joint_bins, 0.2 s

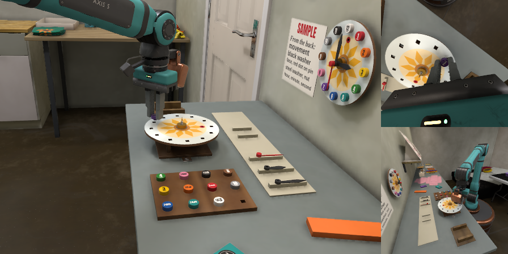R joints -35 -8 116 0 72 -4, 469 288 79, 0 0 -100, -63 77 0, 19. Base. Camera 288 -531 414, 30 86 -41, 95 -31 5

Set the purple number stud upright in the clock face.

128 128 128 128 127 128 26 128 128 128
